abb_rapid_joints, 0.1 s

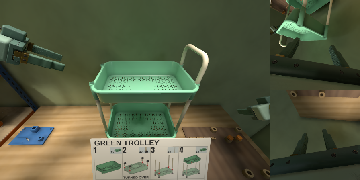R joints 86 99 -84 125 76 -68 44, 440 -490 1076, 63 -18 -76, -9 95 -30, 42. L joints 63 49 -6 114 137 -119 37, 454 244 1290, 45 -68 -58, 83 55 0, 84. Torso joints 367. Base. Head 0 38. Camera 142 0 1417, 79 0 -61, 0 -100 0
T_ROB_R: MoveAbsJ [86.0,98.6,-84.1,124.8,76.3,-67.5,43.9], vmax, fine, tool0;
T_ROB_R: g_MoveTo 41.8;
T_ROB_L: MoveAbsJ [63.2,48.5,-6.0,114.2,136.6,-118.8,36.9], vmax, fine, tool0;
T_ROB_L: g_MoveTo 84.0;
Set_torso [366.9];
Set_base [0.0,0.0,0.0];
Set_head [0.1,37.8];

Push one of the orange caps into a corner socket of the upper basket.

T_ROB_R: MoveAbsJ [86.6,98.6,-93.3,127.0,62.1,-67.7,70.2], vmax, fine, tool0;
T_ROB_L: MoveAbsJ [62.9,48.5,-5.9,114.3,136.5,-118.8,36.8], vmax, fine, tool0;
Set_torso [368.0];
Set_base [-0.1,0.0,0.0];
